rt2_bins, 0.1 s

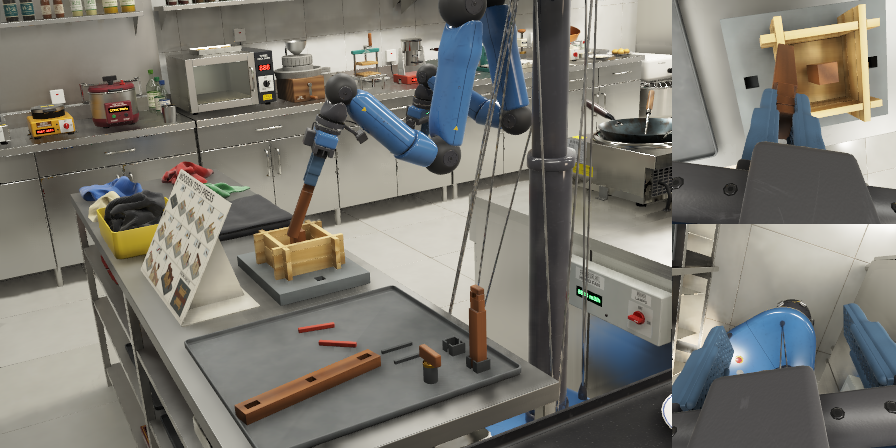R 324 -301 200, 24 -8 -97, -32 -95 0, 94. L 413 448 276, 38 11 -92, 42 -91 6, 14. Base. Camera -210 2058 719, 32 -90 -31, -95 -31 -7

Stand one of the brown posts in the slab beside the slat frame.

0 128 128 128 128 128 128 0 145 113 129 136 131 104 254 128 128 128
